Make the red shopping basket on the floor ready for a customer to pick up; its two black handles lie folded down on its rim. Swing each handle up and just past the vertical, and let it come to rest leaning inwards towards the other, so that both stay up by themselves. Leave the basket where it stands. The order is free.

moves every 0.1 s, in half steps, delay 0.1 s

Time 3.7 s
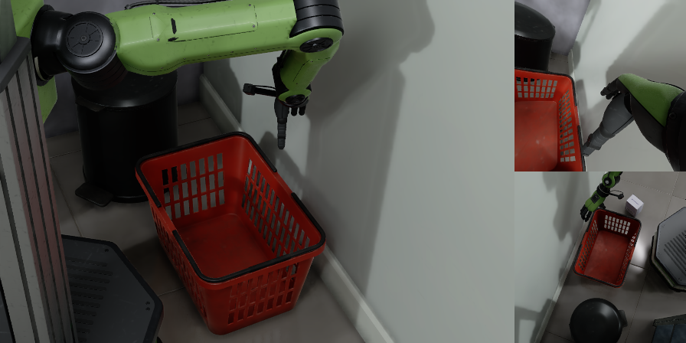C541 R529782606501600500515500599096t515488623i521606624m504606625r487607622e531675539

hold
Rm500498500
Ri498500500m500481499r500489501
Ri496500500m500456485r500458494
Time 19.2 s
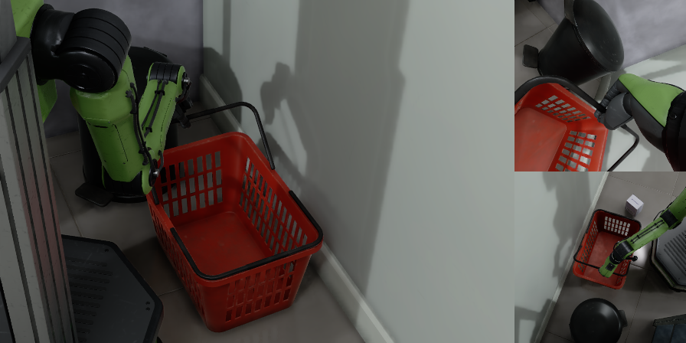C541 R473813644538593502470511595000t510545621i518546622m507545563r490543556e453766550

R500498500t506512495i502491495
R504496493498500499500t503505498i501497498m500500501r500500501
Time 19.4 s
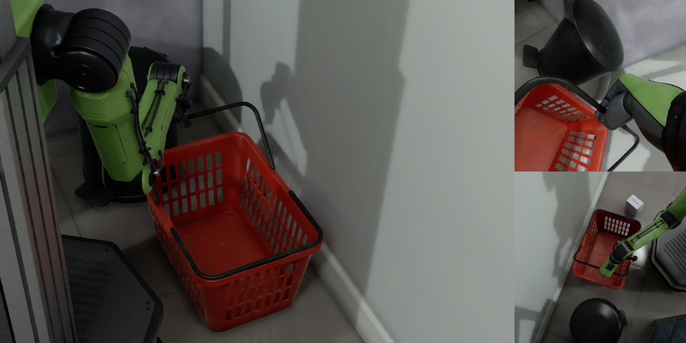C541 R473813644538593502470510595000t509544621i518546622m507545562r490543555e454766550

R507490483499500497500t501500500i500501500m500500501r500500501
R511480472t502499500i500503500
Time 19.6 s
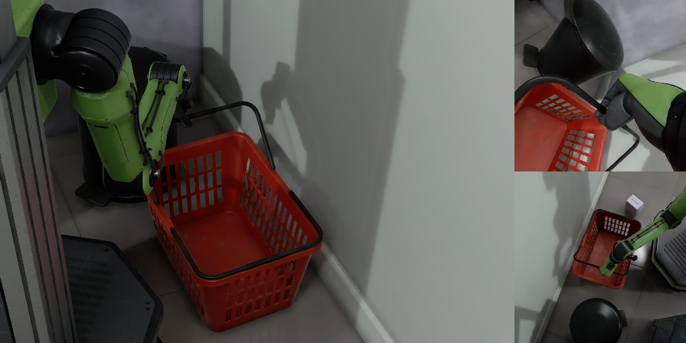C541 R474811643539592502470511595000t508543621i518546622m507545563r490543556e454767549

R514470462500502496500t502497500i500503500
R520458456501502494500t503497500i500504500
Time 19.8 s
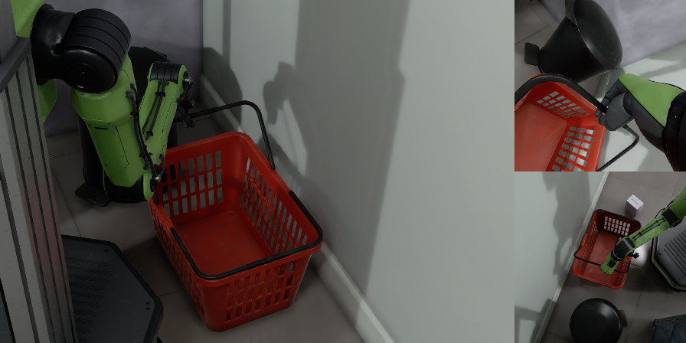C541 R476807638541591502471511595000t508541621i518548621m507545563r490543556e455767545

R524450449501504494500t504486502i498518503m500500503r500498504
R526450441502504492500t505480503i498524504m500499506r500497506
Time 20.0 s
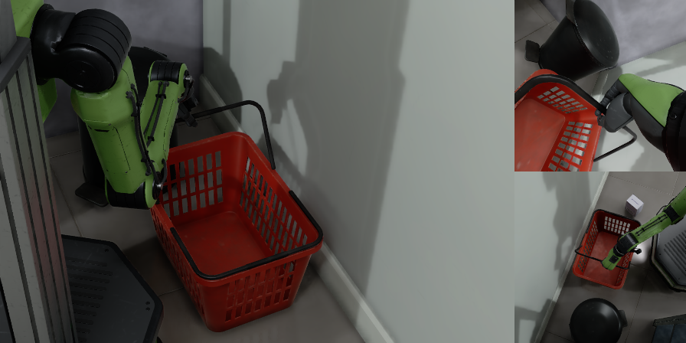C541 R478803633542591502472511595000t510537622i518554623m507545564r490543557e457768540

R529456436503504490500t504482503i498523503m500499504r500498507
R533464432501504489500t503489501i498517500m500499507r500499505
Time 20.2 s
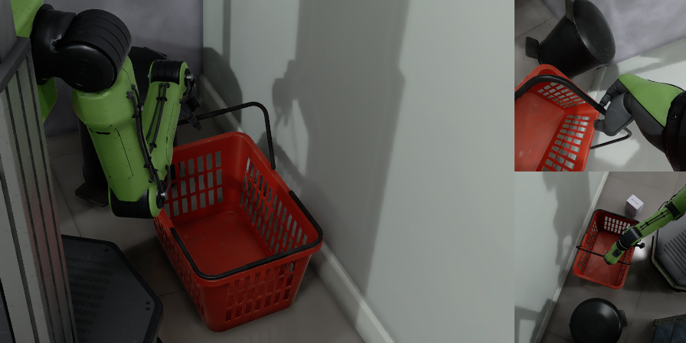C541 R482796625546589503474510596022t513522624i516575625m507544568r490540563e460769533

R535472428500504488500i498511500r500500503
R533484429500504491500t501498500i499505500r500500502
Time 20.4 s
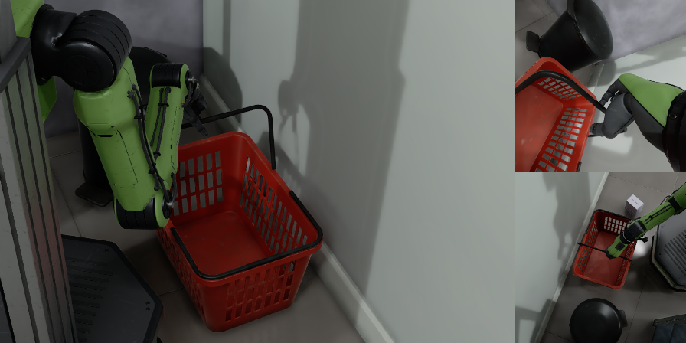C541 R485794618549587502476511596027t514520624i515581625m507543572r490540565e464768526

R530494434500504491500i500496500m499500502
R527500444500502491500i501493500
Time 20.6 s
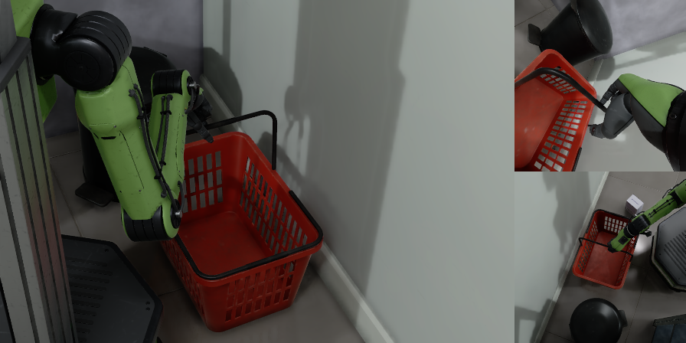C541 R488793611552585502477512597029t514519624i514581625m506543574r490540566e469767518

R521502457499500493500m500500501
R514504471500500496500
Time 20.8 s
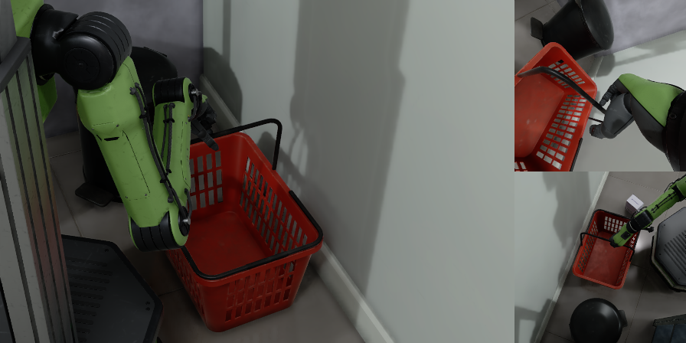C541 R491793606554584502478512597026t515519624i515577625m506543574r490540566e472765512

R509504484
R504502493
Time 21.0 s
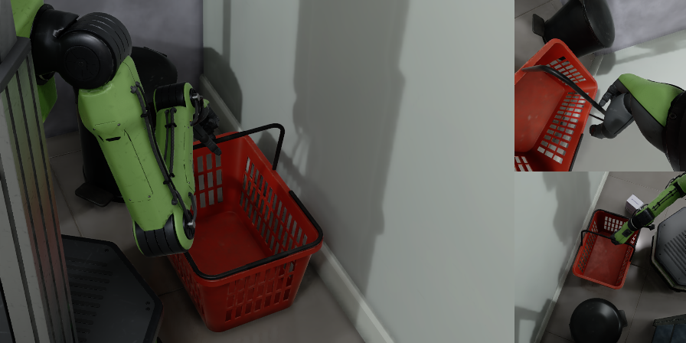C541 R491794604555584503478512597027t515519624i515578625m506543574r490540566e474764510

Ri500497500
hold
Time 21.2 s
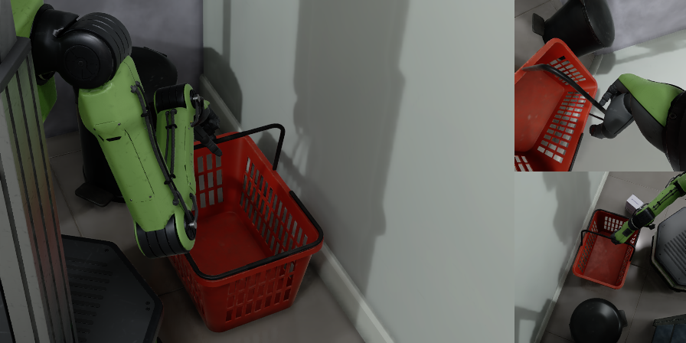C541 R491794604555584502478512597027t515519624i515578625m506543574r490540566e474764509

Ri500496500
R503500499i500498500
R501494503502500501500t501506499i501493499m500500499r500500499
R497486505504500500500t501514498i501486498m500500497r500500497
R498472504508498498500t501513498i501486498
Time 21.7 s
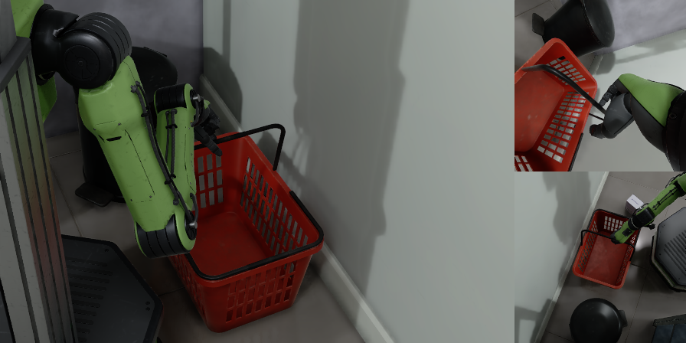C541 R491793604555584503478511597022t515522624i515574625m506543574r490540565e474764509

R505464496512496495500t499495501i499503501m500500501r500500502
R522480469510496494500t499489502r500500503
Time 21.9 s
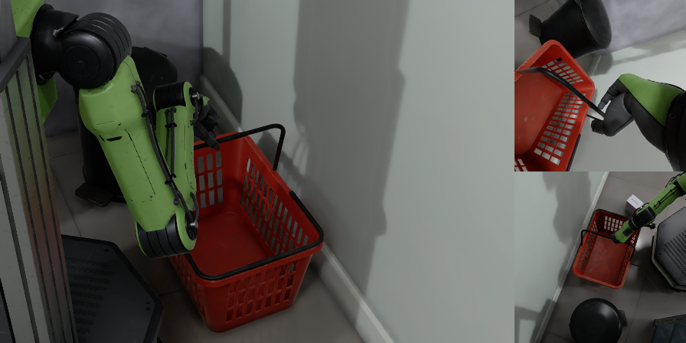C541 R491789605556583507477508597008t516531623i516565624m506543572r490540563e476763507

R537502445504496493500i499508501
R543526435498494495500t500496500
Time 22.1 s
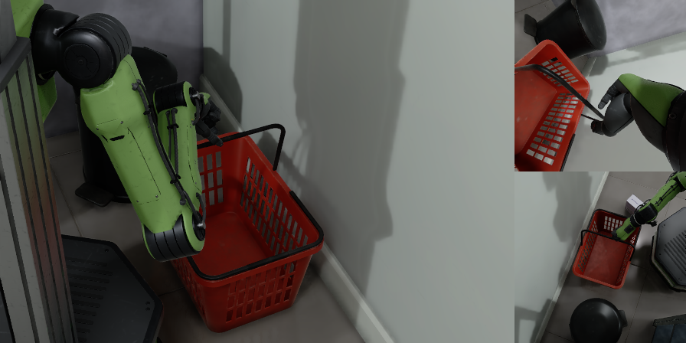C541 R495788600558581510476505597022t515521624i515573625m506543574r490540566e485757499

R545544436495492497500
R547554437493494501500
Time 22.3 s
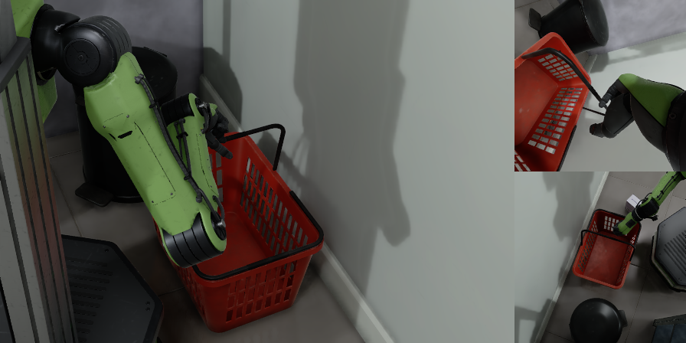C541 R501793591559580511473507596024t514519624i515574625m506543574r490540566e493748492

R545558440492494502500
R542560441492494502500
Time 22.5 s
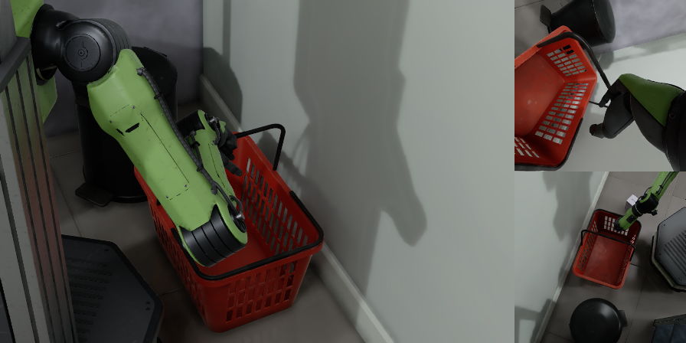C541 R504798586558580510471509595025t514519624i515574625m506543574r490540566e500740488

R542560441491494504500
R542560441493496505500
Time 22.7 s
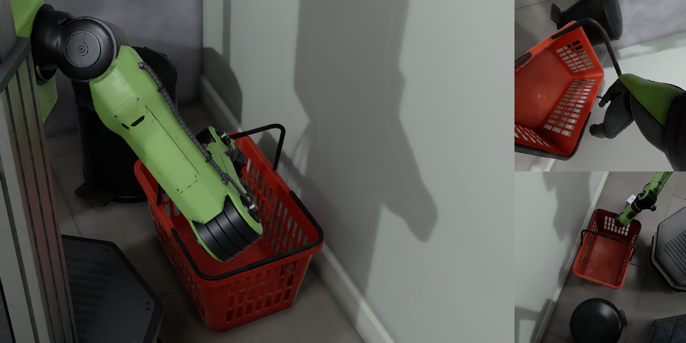C541 R509804580557581509469512594025t514519624i515574625m506543574r490540566e503735485

R540562444494498506500
R536566447497500505500
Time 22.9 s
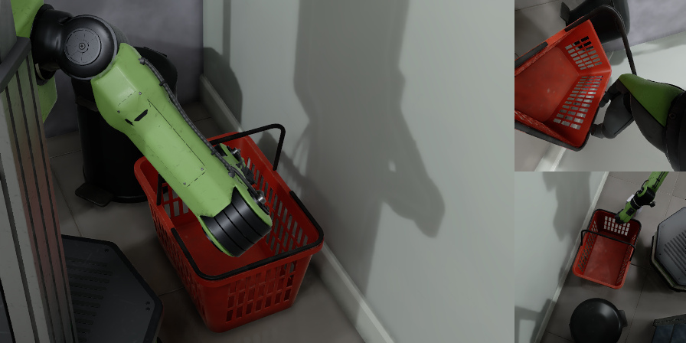C541 R514811574555583508467514593025t514519624i515574625m506543574r490540566e505732484

R533566449500502504500
R526560462501504503500
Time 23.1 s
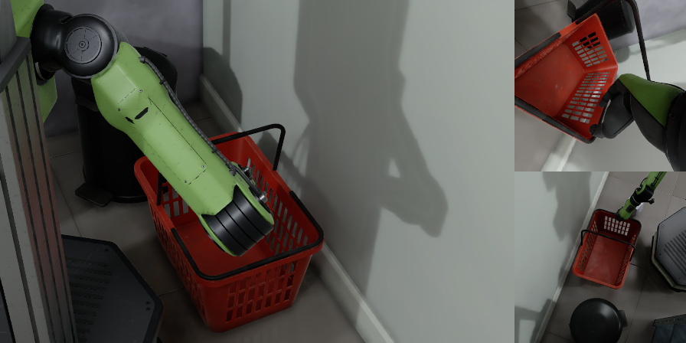C541 R517819568554584507467514593025t514519624i515574625m506543574r490540566e503732482

R517554473503504504500
R510538485504504502500
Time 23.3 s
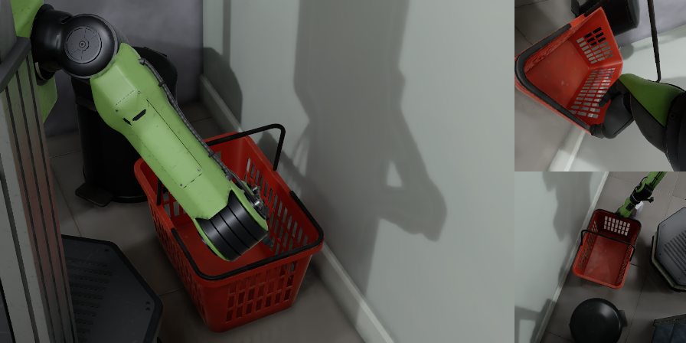C541 R520825564553585506468513594025t514519624i515574625m506543574r490540566e500735482

R505522491
R500510496
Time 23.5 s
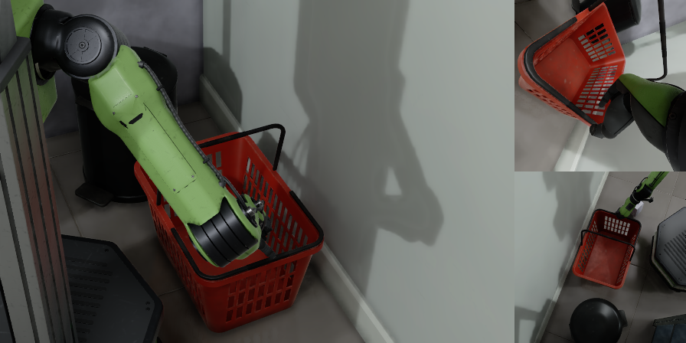C541 R521829562552585507469511594025t515519624i515574625m506543574r490540566e498737482

hold
hold
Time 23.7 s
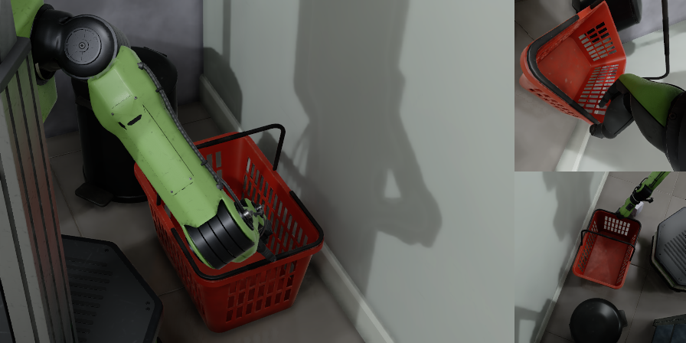C541 R521830562552585507469511594025t515519624i515574625m506543574r490540566e498737482

R500512500502504501500t500505500i500496500
R499526502502506501500i500495500
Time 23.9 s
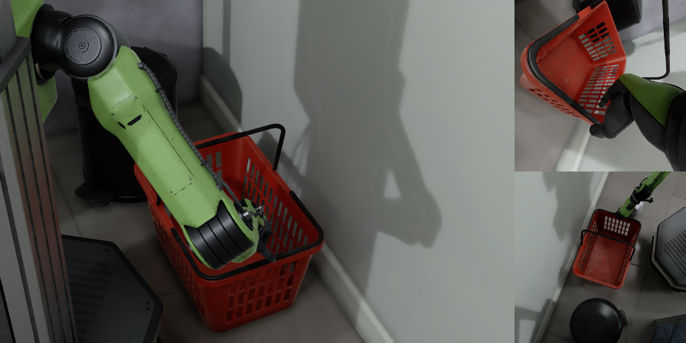C541 R521830562552585507470511595025t515519624i515574625m506543574r490540566e497738482

R499534502504506502500t500505500
R499534502502506501500t500504500i500495500
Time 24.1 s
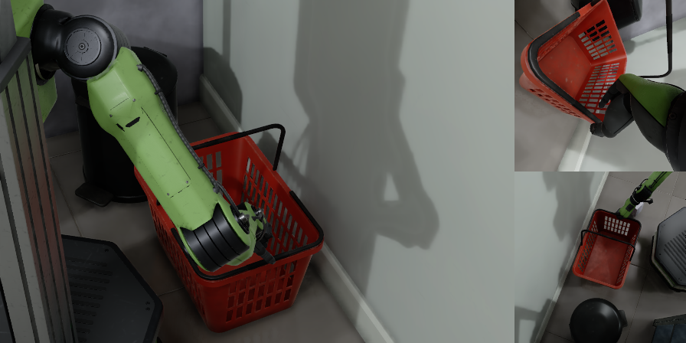C541 R521834562552585506473509596018t515524624i515570625m506543574r490540566e494742483

R499528502502504501500t500504500i500495500
R499518502t500504500i500495500
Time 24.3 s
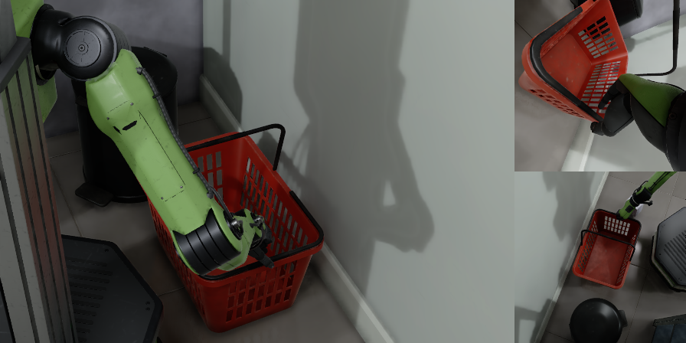C541 R521837562552585506474509596015t515525624i515568625m506543574r490540566e491745484

R500510500500502500500t500504500i500495500
R500504500t500504500i500495500
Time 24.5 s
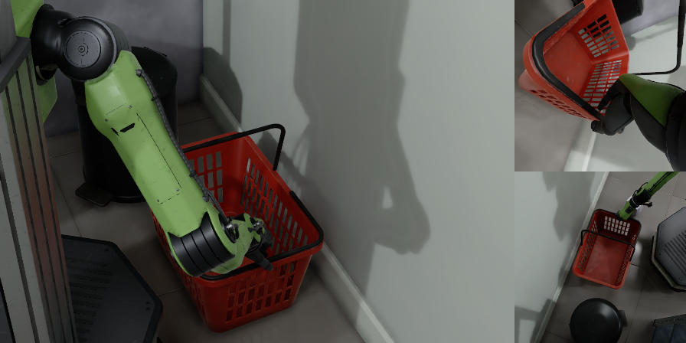C541 R521839562552585506475508596011t515528624i515565625m506543574r490540566e490746485

Rt500504500i500495500
Rt500504500
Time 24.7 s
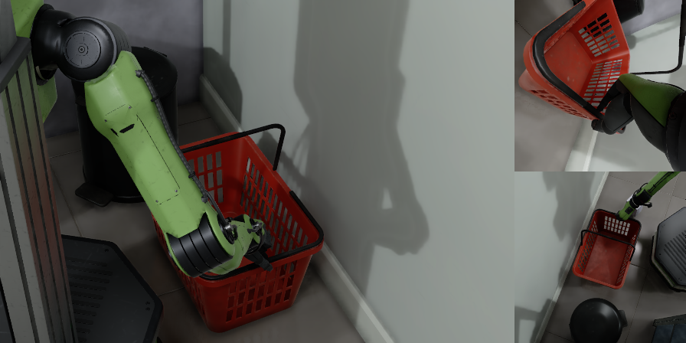C541 R521839562552585506475509596008t515530624i515563626m506543574r490540566e490746485

Rt500504500i500500499
R501500498t500504500i500500499
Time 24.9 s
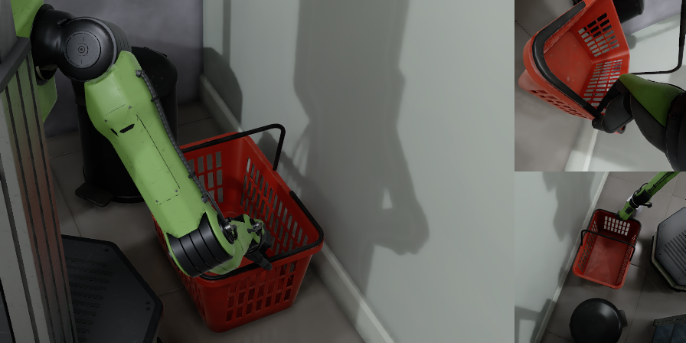C541 R521839562552585506475509596005t515533624i515562626m506543574r490540566e490746485

Rt501500500i500498500
Rt501509497i502486497m500500499r500500499
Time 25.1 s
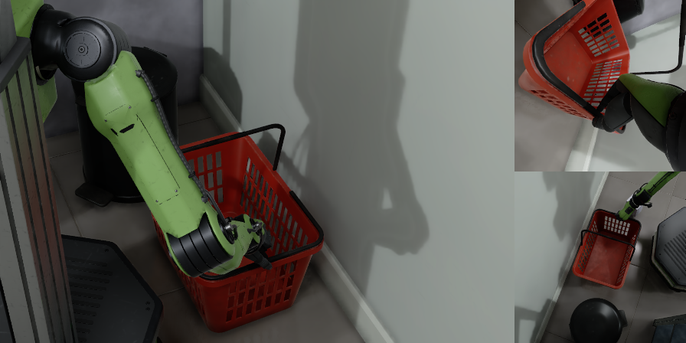C541 R521839562552585506475509596004t515534624i515563626m506544574r490540566e490746485

Rt502520492i504475491m500500497r500500497
Rt503528487i506469485
